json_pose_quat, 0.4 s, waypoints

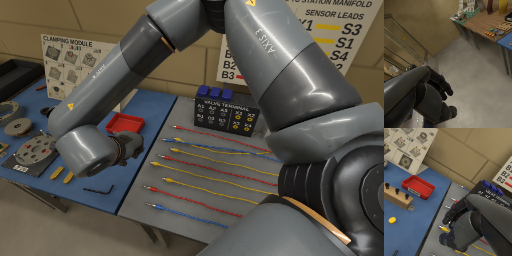R 469 -60 154, 12 9 -99, 58 -81 0, 18, tips 17 30 124, 25 64 124, 6 64 124, -13 40 66. L 247 524 510, 0 1 -100, -68 -73 -1, 22, tips 16 -28 124, 25 -66 124, 6 -66 124, -13 -40 66. Base. Head -35 48. Camera 115 -45 615, 55 -38 -74, -57 -82 0
{"right": {"position": [0.469, -0.060, 0.154], "rotation": [0.023, -0.949, -0.305, -0.069], "gripper": 0.018, "thumb": [0.017, 0.030, 0.124], "index": [0.025, 0.064, 0.124], "middle": [0.006, 0.064, 0.124], "ring": [-0.013, 0.040, 0.066]}, "left": {"position": [0.247, 0.524, 0.510], "rotation": [0.006, -0.930, 0.368, 0.000], "gripper": 0.022, "thumb": [0.016, -0.028, 0.124], "index": [0.025, -0.066, 0.124], "middle": [0.006, -0.066, 0.124], "ring": [-0.013, -0.040, 0.066]}, "base": [0.000, 0.000, 0.000], "head": [-0.610, 0.839]}

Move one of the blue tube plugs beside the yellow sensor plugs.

{"right": {"position": [0.532, -0.189, 0.082], "rotation": [0.018, -0.916, -0.399, -0.049], "gripper": 0.021, "thumb": [0.017, 0.028, 0.124], "index": [0.025, 0.066, 0.124], "middle": [0.006, 0.066, 0.124]}, "left": {"middle": [0.006, -0.066, 0.125]}}
